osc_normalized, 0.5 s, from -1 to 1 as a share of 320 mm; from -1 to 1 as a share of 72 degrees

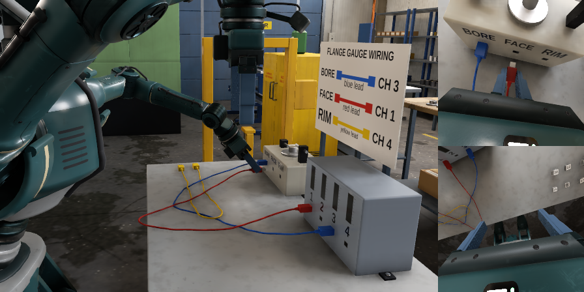R 406 -96 330, 0 0 -100, 0 -100 0, 110. L 525 450 54, 62 6 -79, 10 -99 1, 19. Base. Camera 323 -726 440, 7 96 -26, 100 -7 1

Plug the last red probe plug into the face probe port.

[0.000, 0.000, 0.000, 0.000, 0.000, 0.000, -1.00, 0.076, -0.001, 0.003, 0.000, 0.000, 0.000, 1.00, 0.000, 0.000, 0.000]
